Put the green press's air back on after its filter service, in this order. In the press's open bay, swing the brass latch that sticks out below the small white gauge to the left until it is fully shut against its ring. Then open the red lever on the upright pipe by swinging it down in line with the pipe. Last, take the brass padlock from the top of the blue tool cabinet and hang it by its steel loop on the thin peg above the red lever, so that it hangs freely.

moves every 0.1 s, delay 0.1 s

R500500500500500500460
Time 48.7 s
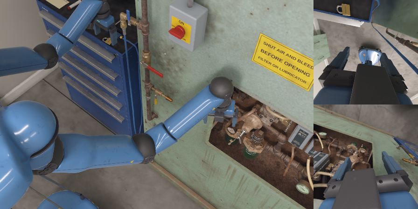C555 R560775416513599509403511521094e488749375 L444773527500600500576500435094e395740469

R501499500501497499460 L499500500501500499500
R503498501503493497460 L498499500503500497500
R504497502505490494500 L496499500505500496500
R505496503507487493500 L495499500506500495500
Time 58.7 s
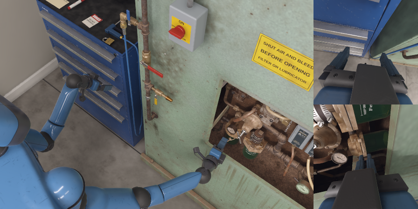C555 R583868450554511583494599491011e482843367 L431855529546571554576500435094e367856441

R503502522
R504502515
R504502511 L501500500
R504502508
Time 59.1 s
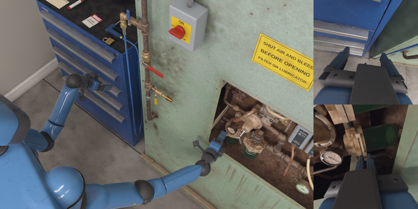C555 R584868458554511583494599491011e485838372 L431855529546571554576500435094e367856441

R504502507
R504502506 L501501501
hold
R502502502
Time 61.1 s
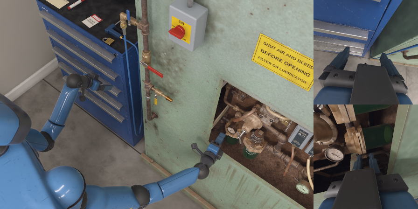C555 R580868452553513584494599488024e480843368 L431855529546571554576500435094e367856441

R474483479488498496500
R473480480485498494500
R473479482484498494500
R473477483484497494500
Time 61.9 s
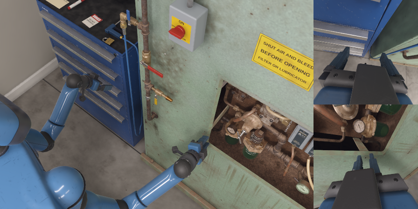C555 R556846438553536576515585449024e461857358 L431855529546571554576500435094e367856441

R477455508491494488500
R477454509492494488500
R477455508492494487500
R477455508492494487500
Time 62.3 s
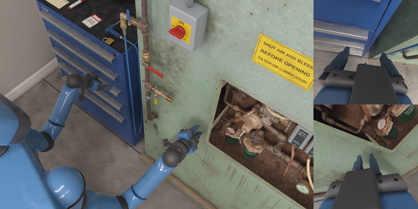C555 R546826441554536576534573441024e461856362 L431855529546571554576500435094e367856441

R477455508492495487500
R478455508492495488500
R478455508492494488500
R478455508492494487500
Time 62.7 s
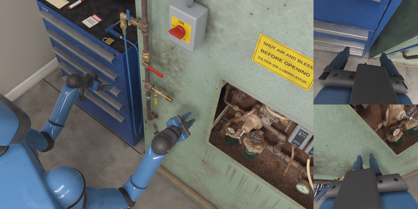C555 R536806444555535576552556436024e466851370 L431855529546571554576500435094e367856441

R477456508492495487500
R477456508492495488500
R478455508492495488500
R478455508492495488500
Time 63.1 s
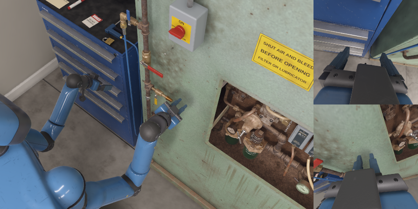C555 R526786448556534576567536435024e472843382 L431855529546571554576500435094e367856441

R476457510492495488500
R475459514492495489500
R474465523492495491500
R474474530491495493500
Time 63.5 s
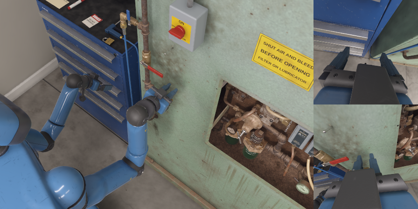C555 R515768453556533576576516437024e475829397 L431855529546571554576500435094e367856441

R476482533491496495500
R479488532493498497500
R484493525495498498500
R488495518496498498500
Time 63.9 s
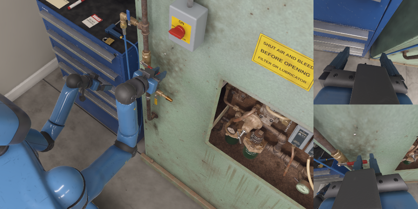C555 R505761468554539574580503440024e468817411 L431855529546571554576500435094e367856441

R494497509
hold
R500500500
hold
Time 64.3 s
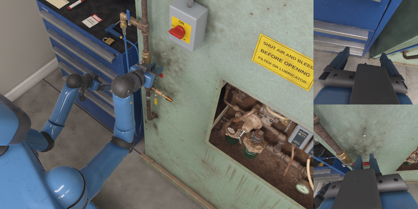C555 R503760471554541574581500441024e465814415 L431855529546571554576500435094e367856441

hold
hold
R507505501498503502476
R514512502496506504500
R513516502496505503500
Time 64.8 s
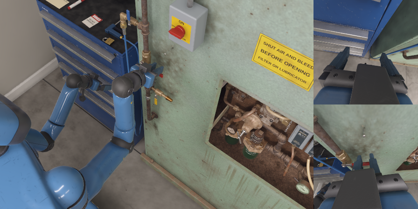C555 R504761471555542572580500440024e465814415 L431855529546571554576500435094e367856441

R508519502497503502500
R503523501497501502500
R499528501496501503500
R496533503495500504500
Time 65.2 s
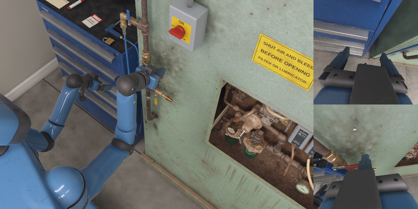C555 R508769473557547568577500436000e465817413 L431855529546571554576500435094e367856441

R493535506495500504500
R489534509494500504500
R486533512494500505500
R482530515494500505500
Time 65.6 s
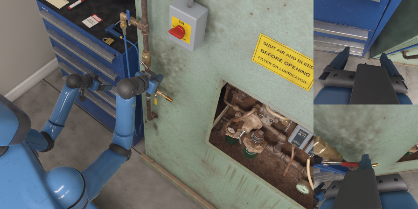C555 R505781475555554564576500435000e461824410 L431855529546571554576500435094e367856441

R480526517494499505500
R478521518494499505500
R477517519494499505500
R479512517 L500500501
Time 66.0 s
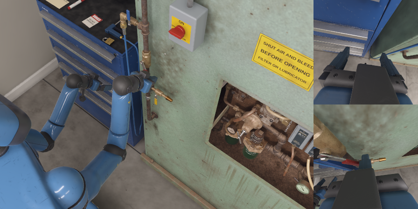C555 R498791481551561560576500435000e455826411 L431855529546571554576500435094e367856441

R482508515497499503500
R483506513 L500500500
R485504512498499502500
R488503509
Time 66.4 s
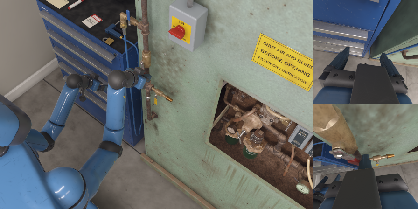C555 R492794486549565557576500435000e451824414 L431855529546571554576500435094e367856441

R491502507 L498501502
R491502507
hold
hold
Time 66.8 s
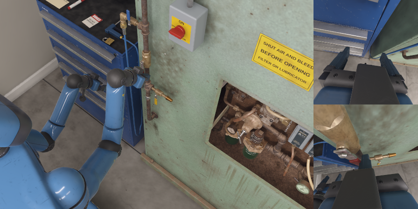C555 R491794487549566557575501434000e450823414 L432855529546571554576500435094e367856441

R498504494502498498500 L498485504500499500483
R506506480504498496500 L499468507
R515508467504499495500 L500456508499499501500
R524509459504501496500 L501449508498498501500
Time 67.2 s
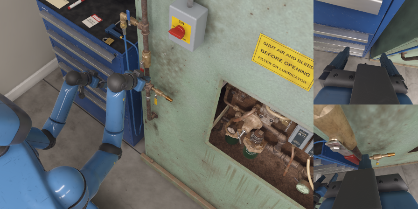C555 R492796483550563559576501436000e451828411 L431848531545571555577500436094e369854445

R529514456503502498500 L503446507
R531517458501502499500 L504447507499499501500
R529518461500502500500 L502448510499498502500
R526518463500502500500 L500450515498498501500
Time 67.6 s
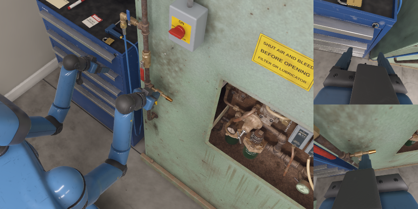C555 R504802465553558561575500434000e457839398 L432825534543572554578500438077e378844459

R523516467 L498457526498497501500
R521513471499501500500 L500465536499497502500
R517511477499502500500 L502479541499497501500
R513509483 L502492541499497501500
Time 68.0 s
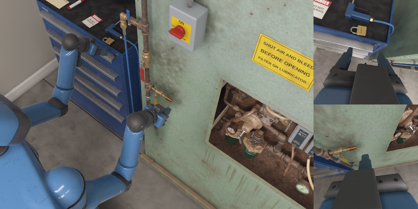C555 R515809450555559560574500432000e461846386 L432806545539575554581500441077e385827474

R507504490 L502500534499498501500
L501502526
L500502514
R499500500 L500501504500500500500
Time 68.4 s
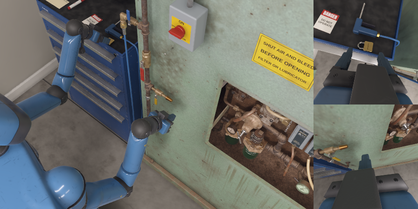C555 R518811445555559559573500432000e462847382 L433804560536577553583500444077e385817481

hold
hold
R500500500
hold
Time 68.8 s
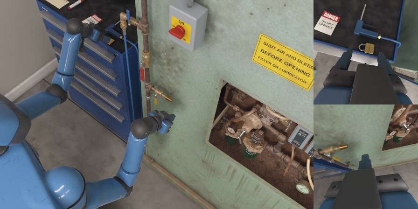C555 R518811445555559559573500431000e462847382 L433804561536577553583500444077e385817481

L500500499
hold
hold
hold
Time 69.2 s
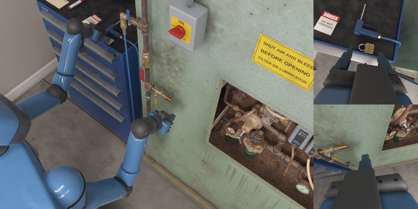C555 R518811445555559559573500431000e462847382 L433804561536577553583500444077e385817481

hold
hold
hold
L505507507
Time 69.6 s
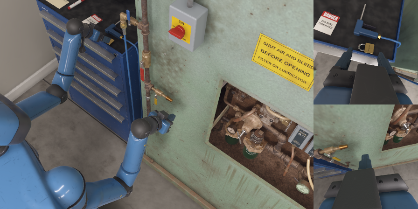C555 R518811445555559559573500431000e462847382 L433804561536577553583500444077e385817481

L510513514500501500500
L510515515
L508515512
L506514508500501500500
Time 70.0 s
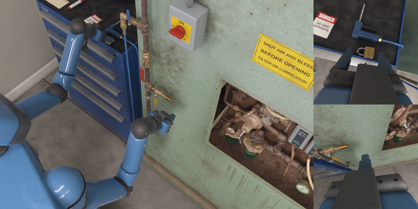C555 R518811445555559559573500431000e462847382 L436809566536577553582500443077e386816482

L504512505
L502511503
L501510502
L501506501
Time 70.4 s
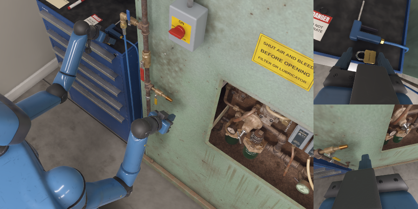C555 R518811445555559559573500431000e462847382 L438815569537577552582500442077e385817481

hold
hold
hold
hold
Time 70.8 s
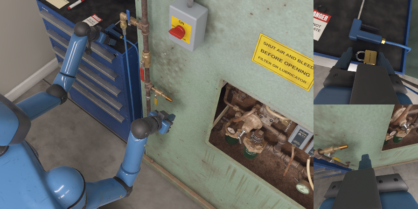C555 R518811445555559559573500431000e462847382 L438816569537577552582500442077e385817481

L500501500500500500460
L500501500500500500460
L500501500500500500460
hold
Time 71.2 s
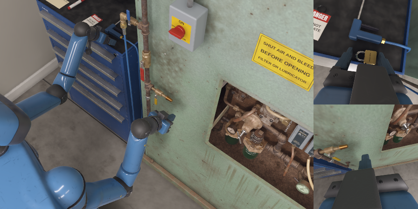C555 R518811445555559559573500431000e462847382 L438816569537577552582500442077e385817481

hold
L500501501500500500460
L500501500500500500490
L500501500500500500490
L500494500500500500490
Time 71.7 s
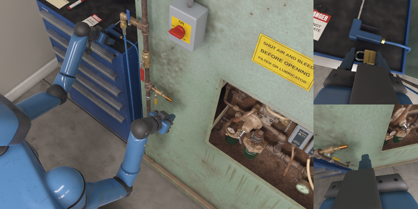C555 R518811445555559559573500431000e462847382 L438816569537576553582500442061e385818481

L500482500
L499471496502501500500
L497467487504503501500
L494468476508505502500
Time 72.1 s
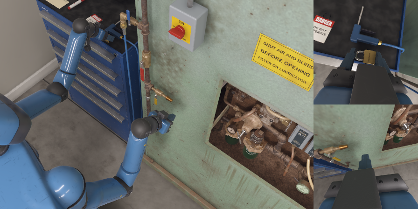C555 R518811445555559559573500431000e462847382 L438808568538576553581502441061e386815482

L491473466512508502500
L489478459514510503500
L489478457514510503500
L491478457514510503500
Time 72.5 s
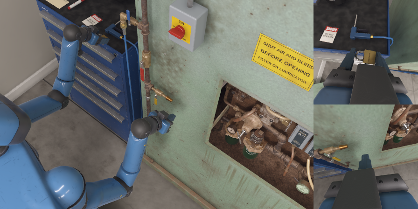C555 R518811445555559559573500431000e462847382 L434796552542566562572516433061e386822477

L493479458515510504500
L497480460515510504500
L504480461514510503500
L511480464514510503500
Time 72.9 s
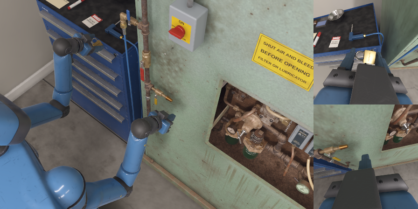C555 R518811445555559559573500431000e462847382 L432787534549554568560536429061e387829471

L518482468515510503500
L523482470515510503500
L525482471515510503500
L526483472515511503500
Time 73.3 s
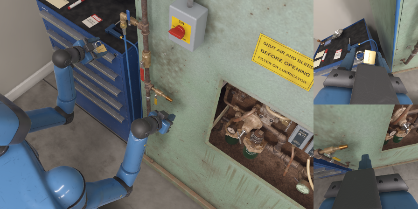C555 R518811445555559559573500431000e462847382 L441779519558541571547554431061e392832464

L526484472514511503500
L526484473514510503500
L526484473515510503500
L526484472515510503500
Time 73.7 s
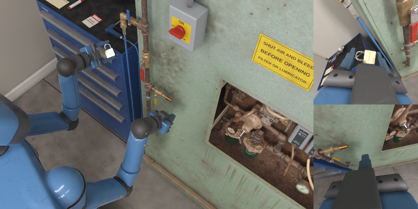C555 R518811445555559559573500431000e462847382 L452772507567528569533571438061e398833456

L526484472515510503500
L526483472514510503500
L526484471514510503500
L526484471515510502500
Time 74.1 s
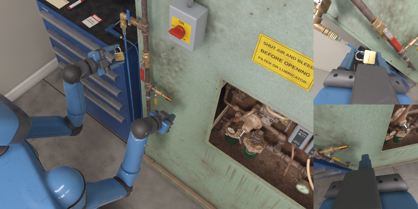C555 R518811445555559559573500431000e462847382 L464765495576517563521585452061e404833449

L527484471515511502500
L529484471514511503500
L531485473514510503500
L536486476515510503500
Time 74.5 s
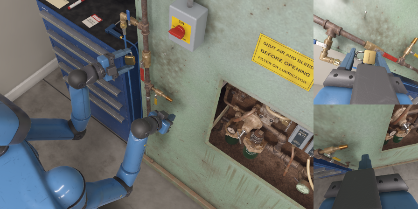C555 R518811445555559559573500431000e462847382 L477758482585508552510595470061e409831443

L541487478515510503500
L542489481514510503500
L541491485512509502500
L536493490510507501500
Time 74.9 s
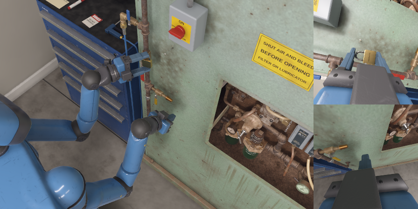C555 R518811445555559559573500431000e462847382 L495753473592502540502600490061e415827439

L528494493508505501500
L517497496505503501500
L506498498
L500499500500501500500
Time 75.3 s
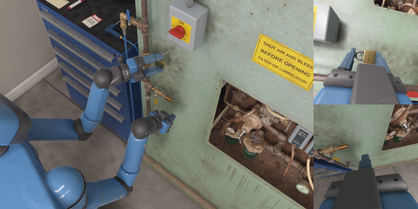C555 R518811445555559559573500431000e462847382 L506751470594500534500600500061e418823438

hold
hold
hold
hold
R500500500500500500540 L505499505
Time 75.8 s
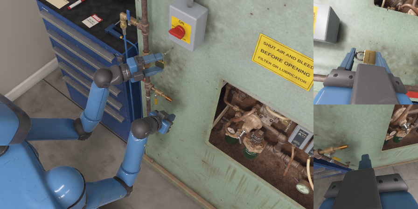C555 R518811445555559559573500431000e462847382 L506751470594500533500600500061e418823438

R500499500500500500540 L509498511
R500500500500500500540 L510498512
R500500500500500500540 L509499511
R499499499500500500540 L508500510
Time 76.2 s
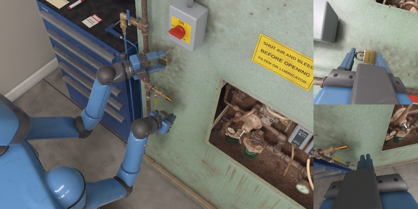C555 R518811445555559559573500431012e462847382 L509751474594500533500600500061e419821440

R499499499500500500540 L508501510
R500499500500500500540 L507502509
R500500500500500500539 L507503508
L506504507
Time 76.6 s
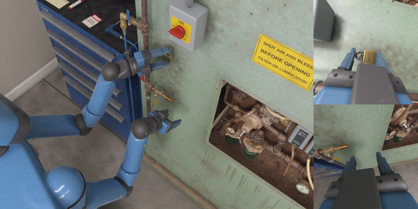C555 R518811445555559559573500431070e462847382 L513751478594500533500600500061e419819442

L505505506
hold
hold
hold
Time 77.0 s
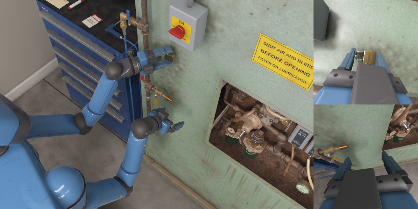C555 R518811445555559559573500431094e462847382 L515753481594500533500600500061e419819443

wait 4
L499499499500500500533
hold
hold
hold
L500500500
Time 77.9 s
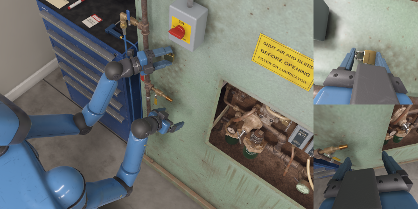C555 R518811445555559559573500431094e462847382 L515753481594500533500600500067e419819443

hold
hold
hold
L493499497
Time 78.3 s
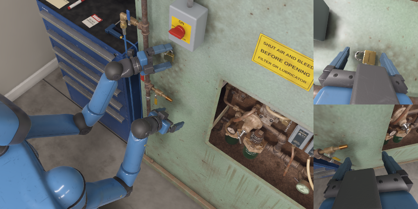C555 R518811445555559559573500431094e462847382 L515753481594500533500600500094e419819443

L480499492
L470500486
L465500482
L465499479
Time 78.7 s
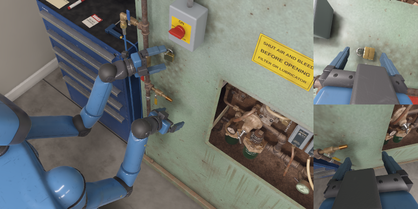C555 R518811445555559559573500431094e462847382 L508753478594500533500600500094e416823442

L467500477
L472500478
L478500482
L486499488
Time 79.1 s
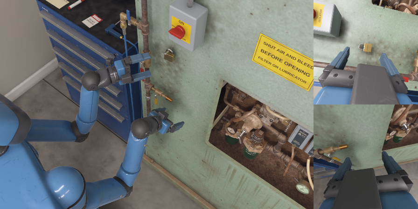C555 R518811445555559559573500431094e462847382 L493753468594499533500600500094e413829438

hold
L499500499
hold
hold
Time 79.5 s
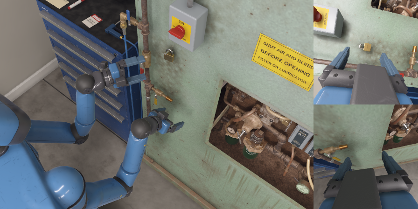C555 R518811445555559559573500431094e462847382 L489753465594500533500600500094e413830437

hold
hold
hold
hold
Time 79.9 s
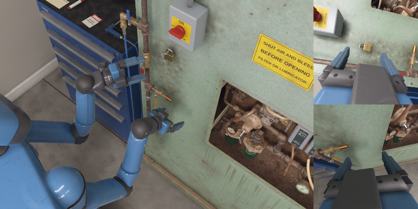C555 R518811445555559559573500431094e462847382 L489753465594500533500600500094e413830437

hold
hold
hold
hold
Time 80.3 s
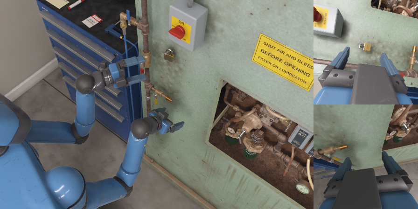C555 R518811445555559559573500431094e462847382 L489753465594500533500600500094e413830437

done
